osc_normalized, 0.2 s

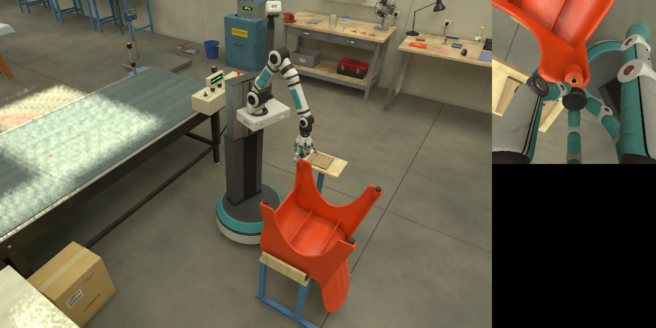R 459 63 531, 0 0 -100, -100 3 0, 30, tips 0 -20 146, 95 -31 143, 14 19 146, -14 20 146, -90 -29 145. Base. Camera 1657 -1266 1840, -63 46 -62, 59 81 0

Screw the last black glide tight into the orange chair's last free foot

[0.001, -0.003, -0.006, 0.000, 0.000, 0.000, 0.81, 0.000, 0.000, 0.000, 0.000, 0.000, 0.000, 0.000, 0.000, 0.000, 0.000, 0.000, 0.000, 0.000, 0.000, 0.000, 0.000, 0.000, 0.000]
